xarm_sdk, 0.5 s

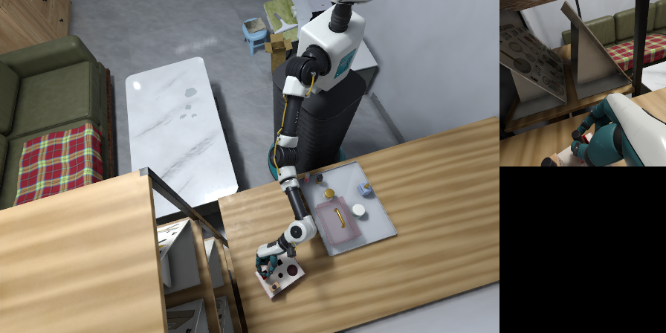R 444 -751 91, 46 -60 -65, -80 -60 -1, 4, tips 15 32 124, 16 57 125, 6 45 63, -10 43 56, -22 42 51. Base. Camera 518 -745 1141, -39 20 -90, 63 77 -10
arm.set_servo_cartesian([443.8, -750.5, 91.2, -178.9, -49.1, -53.8])
arm.set_gripper_position(34)
arm.move_thumb(15.3, 32.3, 124.3)
arm.move_index(15.9, 57.3, 125.4)
arm.move_middle(6.2, 45.0, 63.0)
arm.move_ring(-10.5, 43.0, 55.9)
arm.move_little(-22.1, 42.0, 51.2)
base.move(0.0, 0.0, 0.0)

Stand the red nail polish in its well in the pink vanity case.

arm.set_servo_cartesian([443.7, -750.7, 80.4, -178.9, -49.1, -53.8])
arm.set_gripper_position(0)
arm.move_thumb(15.3, 40.6, 121.5)
arm.move_index(16.8, 48.7, 122.6)
arm.move_middle(6.1, 45.1, 63.4)
arm.move_ring(-10.7, 43.3, 55.6)
arm.move_little(-21.7, 42.0, 51.3)
base.move(-0.1, 0.1, 0.0)
